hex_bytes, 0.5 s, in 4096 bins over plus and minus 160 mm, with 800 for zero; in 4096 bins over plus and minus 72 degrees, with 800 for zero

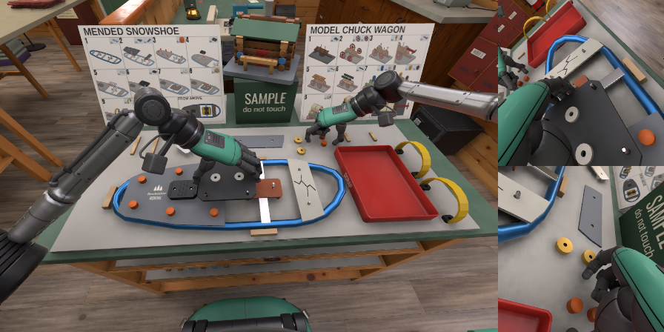R 237 436 454, -2 100 1, -98 -2 20, 44, tips 10 5 117, 15 86 121, 6 43 74, -10 40 66, -21 39 60. L -48 377 263, 0 100 0, -100 0 -6, 96, tips 16 23 117, 20 -119 116, 4 -118 119, -12 -119 114, -28 -110 98. Base. Head -3 43. Camera 1277, 1 78 63, 100 -1 0

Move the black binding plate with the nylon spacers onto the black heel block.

7FE8077C27FC7FC7E1AD98297F27FE80080080080080080080080080080080080080BCB484E800800800000800800800800800800800800800800800800800800800800800800800800
